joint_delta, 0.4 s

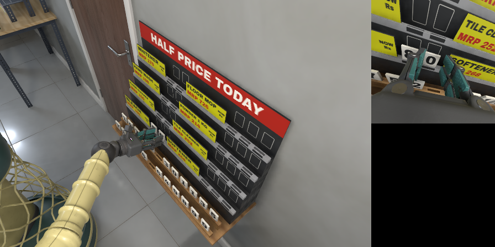R joints 80 18 75 111 0 46 88, 693 282 151, 62 71 -34, 76 -65 1, 44. Torso joints 655. Base. Camera 939 -358 989, -11 66 -74, 99 17 -1

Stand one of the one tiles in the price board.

R515567490509491440505500 T499 B500500500
